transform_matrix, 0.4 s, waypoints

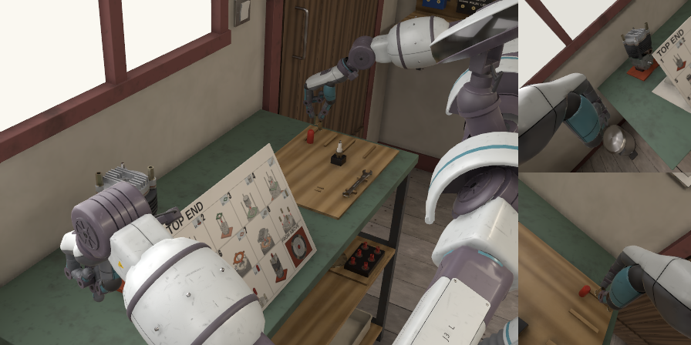R 586 -709 101, 4 -1 -100, 100 -5 4, 0, tips 21 43 153, 24 71 155, 9 54 80. L 677 473 286, 0 0 -100, -87 50 0, 0, tips 30 -55 100, 26 -61 154, 8 -55 93. Base. Camera 178 1207 1038, 25 -82 -51, -95 -31 3
right matrix: 0.052 0.998 0.037 0.586 0.999 -0.052 -0.007 -0.709 -0.005 0.037 -0.999 0.101; gripper: 0.000; thumb: 0.021 0.043 0.153; index: 0.024 0.071 0.155; middle: 0.009 0.054 0.080
left matrix: -0.497 -0.867 0.001 0.677 -0.867 0.497 0.005 0.473 -0.004 0.002 -1.000 0.286; gripper: 0.000; thumb: 0.030 -0.055 0.100; index: 0.026 -0.061 0.154; middle: 0.008 -0.055 0.093
base: 0.000 0.000 0.000

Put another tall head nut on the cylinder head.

right matrix: -0.065 0.997 0.035 0.638 0.998 0.065 0.004 -0.577 0.002 0.035 -0.999 0.146; thumb: 0.022 0.054 0.149; index: 0.026 0.060 0.151; middle: 0.009 0.056 0.079
left matrix: -0.497 -0.868 0.000 0.678 -0.867 0.497 0.004 0.473 -0.004 0.002 -1.000 0.286; index: 0.026 -0.060 0.154
